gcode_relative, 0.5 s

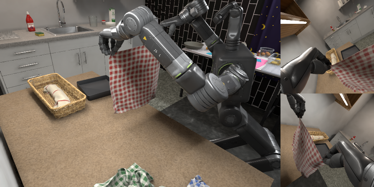R 398 136 384, 23 9 -97, 97 5 24, 0, tips 14 39 125, 22 50 126, 4 48 126, -13 47 122, -28 49 109. L 561 383 384, 30 -24 -92, -81 44 -38, 0, tips 13 -42 125, 21 -49 125, 4 -51 126, -13 -47 122, -28 -49 109. Base. Camera 270 1044 603, 21 -84 -50, -96 -27 4

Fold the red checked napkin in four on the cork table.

T1 G91 G1 X0.1 Y0.2 Z0.3
T2 G91 G1 X-0.2 Y-0.1 Z0.1
M100 (base) -0.3 -0.4 0.0
